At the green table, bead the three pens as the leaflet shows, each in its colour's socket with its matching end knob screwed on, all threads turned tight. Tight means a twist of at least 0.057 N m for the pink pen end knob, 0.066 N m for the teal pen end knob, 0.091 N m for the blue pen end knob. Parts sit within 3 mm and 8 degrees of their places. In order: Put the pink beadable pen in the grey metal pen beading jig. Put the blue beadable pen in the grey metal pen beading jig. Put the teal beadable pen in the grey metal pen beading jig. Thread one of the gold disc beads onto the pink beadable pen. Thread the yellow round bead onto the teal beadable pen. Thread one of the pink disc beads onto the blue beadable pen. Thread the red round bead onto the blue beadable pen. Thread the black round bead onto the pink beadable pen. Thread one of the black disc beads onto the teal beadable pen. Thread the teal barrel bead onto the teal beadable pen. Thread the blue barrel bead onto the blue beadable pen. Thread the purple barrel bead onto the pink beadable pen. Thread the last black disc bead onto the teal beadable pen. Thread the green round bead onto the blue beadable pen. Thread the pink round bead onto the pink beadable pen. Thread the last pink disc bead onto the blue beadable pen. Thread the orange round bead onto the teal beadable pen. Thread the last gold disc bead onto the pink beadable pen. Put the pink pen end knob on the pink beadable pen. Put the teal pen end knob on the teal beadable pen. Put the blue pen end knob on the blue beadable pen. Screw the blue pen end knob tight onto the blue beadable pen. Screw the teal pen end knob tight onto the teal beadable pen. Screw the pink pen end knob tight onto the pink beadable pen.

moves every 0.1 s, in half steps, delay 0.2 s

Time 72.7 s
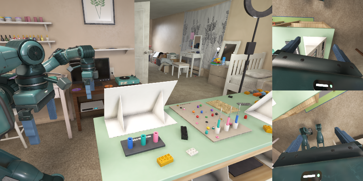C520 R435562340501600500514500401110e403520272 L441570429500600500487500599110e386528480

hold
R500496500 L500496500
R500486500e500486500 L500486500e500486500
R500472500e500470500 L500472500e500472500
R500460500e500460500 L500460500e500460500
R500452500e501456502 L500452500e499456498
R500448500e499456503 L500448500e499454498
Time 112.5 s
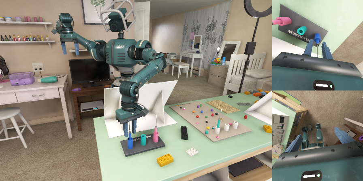C520 R392527501500600499411500546110e355484566 L492602387499600500417499444030e531531450

L500416500
L503410501
L508420503
L522438506502494499500
L541456509500486500500
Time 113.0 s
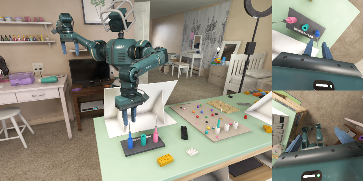C520 R392527501500600499411500546110e355484566 L492583387499600499417499444030e535522451

L567470515500478500500
L592480521500474500500e582486528
L604490525501474502500e586492533
L607498526501474502500e584500538
L609504525502476499500
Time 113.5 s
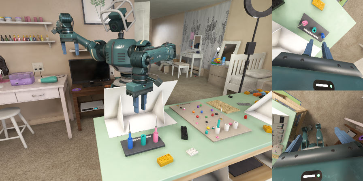C520 R392527501500600499411500546110e355484566 L509573391499600499428498431030e552518457

L609508525502476499500
L609510525500474500500
L609510525500472500500
L609510525502472499500
L609510525502472499500
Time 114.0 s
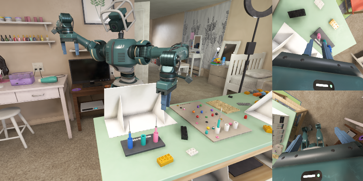C520 R392527501500600499411500546110e355484566 L539575398499600499446498416030e571521469

L609510525500472500500
L610510527500472500500
L610512527500472500500
L609510525500472500500
L607510526501474497500
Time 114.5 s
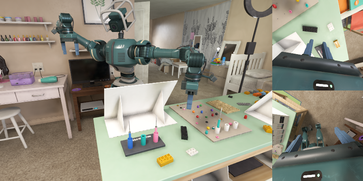C520 R392527501500600499411500546110e355484566 L568577405499600499470499405030e582525481

L607510526501474497500
L604510525500474500500
L599510523500474500500
L583508521500478500500
L565506515499484498500
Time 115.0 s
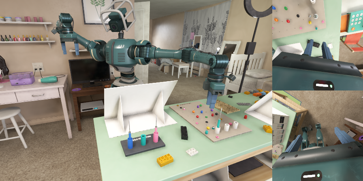C520 R392527501500600499411500546110e355484566 L597580412499600499495499400030e586527487

L543504510499488498500
L526502504
L512500502500498500500
hold
hold
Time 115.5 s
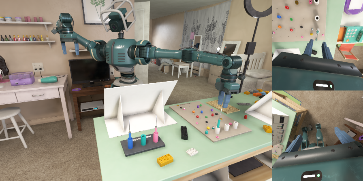C520 R392527501500600499411500546110e355484566 L610582415499600499507499400030e586527487

L498518501
L499538503
L501558502
L500568500
L499568498
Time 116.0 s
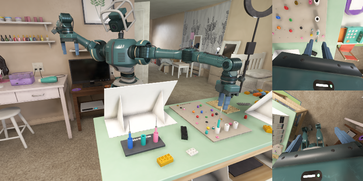C520 R392526501500600499411500546110e355484566 L610589415499600499507499400030e586528487

L500562500
L500546500
L501530502
L500514500
hold
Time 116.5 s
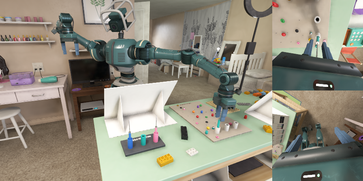C520 R392527501500600499411500546110e355484566 L610603415499600499507499400030e584529484

hold
L500498500500500500470
hold
L500500500
hold
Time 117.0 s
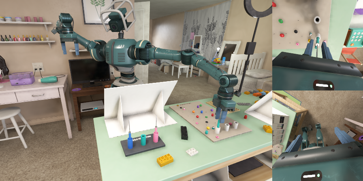C520 R392527501500600499411500546110e355484566 L610604415499600499507499400015e584529484

hold
hold
L500498500
L500484500
L500466500
L500452500
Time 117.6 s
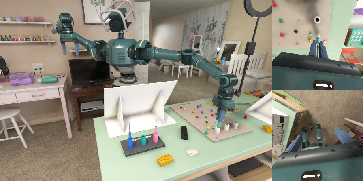C520 R392527501500600499411500546110e355484566 L610603415499600499507499400010e584529484

L497448499
L483454492500506500500
L467464484502514499500
L442474471502522499500
L420480460500528500500
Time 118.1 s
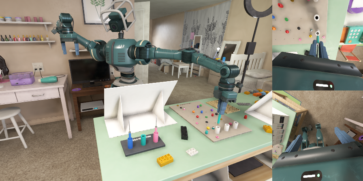C520 R392526501500600499411500546110e355484566 L606590413499600499502499400010e585528486

Re500500500 L403484457500534500500e482488473
L399488457500534500500
L397488457498530501500
L396494460501528502500
L396494460501524502500
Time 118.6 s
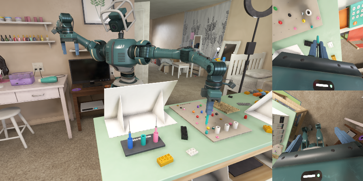C520 R392527501500600499411500546110e355484566 L579586401499600499471499404010e580525478

L396494460500522500500
L396496460500524500500e450486459
L395496463498526501500
L393496468498528501500
L391500475500528500500
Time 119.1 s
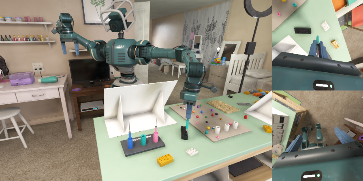C520 R392527501500600499411500546110e355484566 L553585392499600499452499412010e567522466

L389500480500530500500
L390502488500532500500
L393506500500532500500e453494477
L398508511500532500500
L414508517499528503500
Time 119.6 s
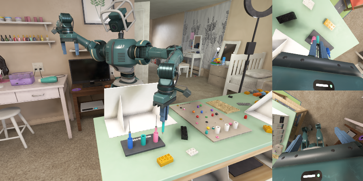C520 R392527501500600499411500546110e355484566 L524585388499600500429499429010e553522457

L435508521501522502500
L458506518500516500500
L474504511500510500500
L489502505
hold
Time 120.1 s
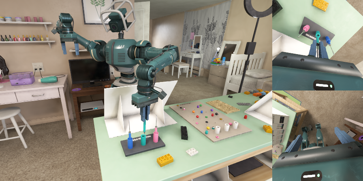C520 R392526501500600499411500546110e355484566 L508587392499600500417499444010e549522456

hold
L500500500
L500504500
L500510500
L500512500
L500512500
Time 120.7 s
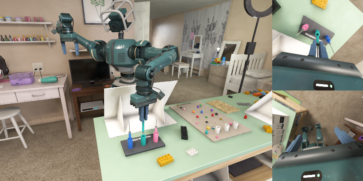C520 R392527501500600499411500546110e355484566 L507589393499600500417499444010e549522455

L500512500
L500512500
L500510500
L500510500
L500512500
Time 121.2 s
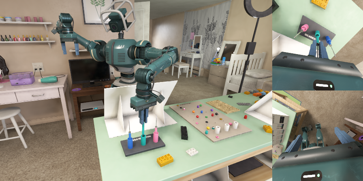C520 R392527501500600499411500546110e355484566 L507591393499600500417499444010e549524455

L500512500
L500512500
L500510500
hold
L498502501
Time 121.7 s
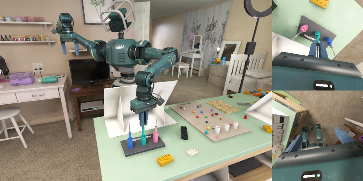C520 R392527501500600499411500546110e355484566 L508595393499600500417499444010e548525455

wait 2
L500512500
L500522500e495502498
L500530500
L500530500
L500526500
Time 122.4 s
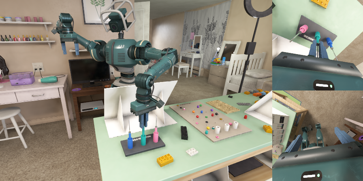C520 R392526501500600499411500546110e355484566 L507599393499600500417499444010e547526455

L500516500500500500516
hold
hold
hold
L500498500
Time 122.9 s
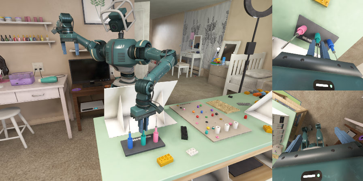C520 R392527501500600499411500546110e355484566 L507603393499600500417499444026e547528454

L500484500
L500466500
L500440500
L500422500
L500414500
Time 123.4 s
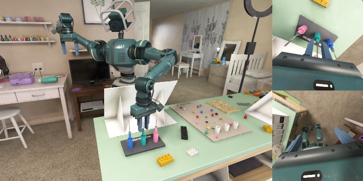C520 R392527501500600499411500546110e355484566 L507598393499600500417499444026e548525455

L503420503e510466509
L517440508500492500500e517470510
L532460513500480500500
L548478521500466500500
L564492527500454500500
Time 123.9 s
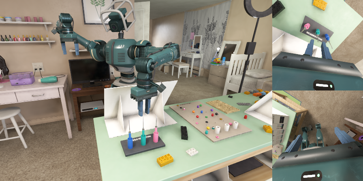C520 R392527501500600499411500546110e355484566 L510578394499600499420499440026e553518458

L579506536502450499500
L589516540502452499500
L594524540500454500500
L594528540501456502500
L594530540501456502500
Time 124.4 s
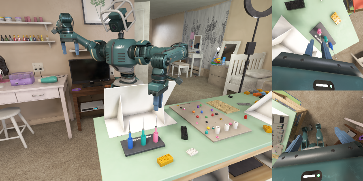C520 R392527501500600499411500546110e355484566 L530578402499600499451499413026e571521469

L592530541500452500500
L591530539502450499500
L591530539502450499500
L591532539500450500500
L592532541500450500500
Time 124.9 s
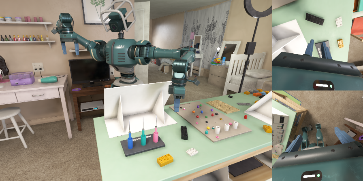C520 R392527501500600499411500546110e355484566 L554586413499600499493499400026e585527485

L591530539500450500500
L591530539502448499500e523518553
L591530539502448499500e519520549
L589530540500450500500e517522549
L589530540500450500500e514514542
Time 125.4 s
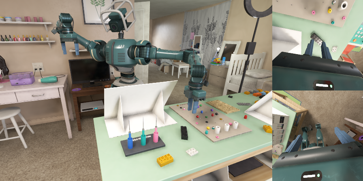C520 R392527501500600499411500546110e355484566 L579595424499600499540500408026e592532500

L592532541499450498500e512508538
L592530541499450498500e510508533
L591530539500450500500e506512528
L591530539500450500500
L591530539500450500500
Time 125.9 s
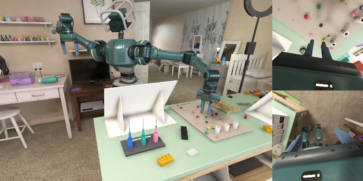C520 R392526501500600499411500546110e355484566 L606604436499600499580500440026e595535510

L587530541502452499500
L580528535500454500500
L569522529499462498500
L556518524499470498500
L535512515500480500500
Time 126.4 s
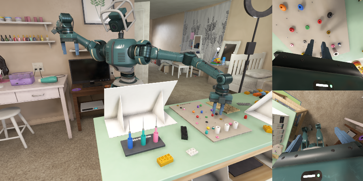C520 R392527501500600499411500546110e355484566 L627611445499600499597501477026e595537511

L521506508500488500500
L511502504
hold
hold
L500512500
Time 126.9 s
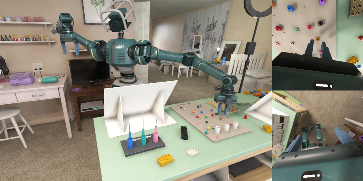C520 R392527501500600499411500546110e355484566 L634613448499600498599501490026e594537509

L499524498
L499532498
L497534499
L500528500
L500518500500500500474
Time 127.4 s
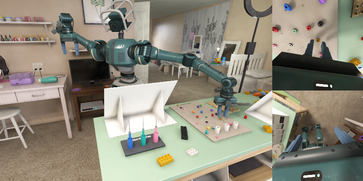C520 R392527501500600499411500546110e355484566 L634618448500600499599500490026e594539507

L500508500
hold
L500500500
hold
hold
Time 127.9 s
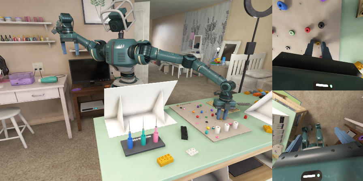C520 R392527501500600499411500546110e355484566 L634622448500600499599500490024e593539506

hold
hold
L500498500
L500490500
L497478499
L489472496500512500500
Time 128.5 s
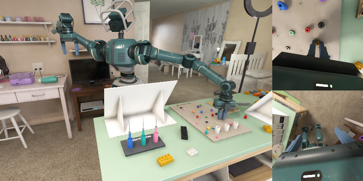C520 R392527501500600499411500546110e355484566 L634621448500600499599500490014e593539506

L479470492500526500500
L462466484500540500500
L443464474500550500500
L425462467500552500500e504496514
L412462462500548500500e503498501
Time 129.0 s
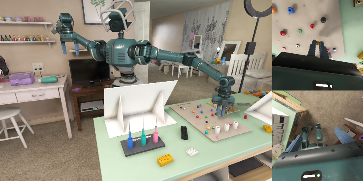C520 R392527501500600499411500546110e355484566 L626612444500600498593500463014e595536510

L406462458500546500500e499492494
L404466459501544502500e497492482
L409470461501546502500e495492478
L414472461500550500500e493492475
L414472463500552500500e491492465
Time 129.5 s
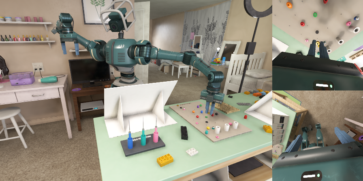C520 R392527501500600499411500546110e355484566 L601602433499600499568499427014e595534508

L414470463501552502500
L417472464501552502500
L417472464500554500500
L417472464500554500500
L414470463500552500500
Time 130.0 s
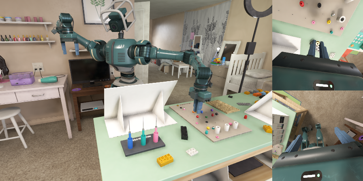C520 R392527501500600499411500546110e355484566 L578595424499600499525499403014e592531498

L414470463500552500500
L416470462500552500500
L416472462498552501500
L414472463498550501500
L409470461500546500500
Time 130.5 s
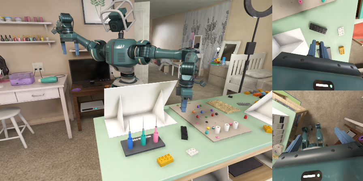C520 R392527501500600499411500546110e355484566 L556587414499600499476499403014e584526484

L404468459500544500500e445474439
L404472459500546500500e438472437
L412478462500550500500e440476447
L427488468500552500500e447484458
L446498475498550501500
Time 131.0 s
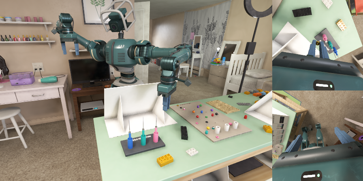C520 R392526501500600499411500546110e355484566 L531579403499600500436499423014e570520468

L465506485499536503500
L482510493501520502500
L494506496500510500500
hold
L500500500
